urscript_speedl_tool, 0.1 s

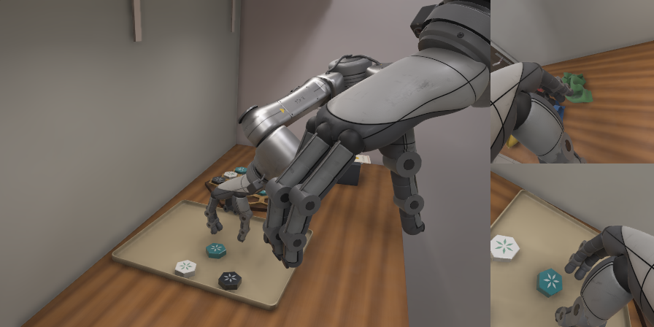R -17 453 768, -1 100 0, -82 -1 57, 48, tips 13 19 134, 26 83 136, 7 83 135, -10 44 71. L 92 163 293, 0 100 0, 95 0 32, 104, tips 9 10 133, 25 -112 135, 6 -113 135, -11 -113 131. Base. Camera 514, 2 36 93, 100 -4 0

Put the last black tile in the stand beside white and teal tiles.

speedl(in_tool([0.173, -0.125, 0.012, 0.00, -0.01, -0.37]), a=5) # right
rq_move(137) # right
set_thumb([0.000, 0.000, 0.000]) # right
set_index([0.000, 0.000, 0.000]) # right
set_middle([0.000, 0.000, 0.000]) # right
set_ring([0.000, 0.000, 0.000]) # right
speedl(in_tool([0.000, 0.000, 0.000, 0.00, 0.00, 0.00]), a=5) # left
rq_move(0) # left
set_thumb([0.000, 0.000, 0.000]) # left
set_index([0.000, 0.000, 0.000]) # left
set_middle([0.000, 0.000, 0.000]) # left
set_ring([0.000, 0.000, 0.000]) # left
set_base([0.000, 0.000, 0.00])
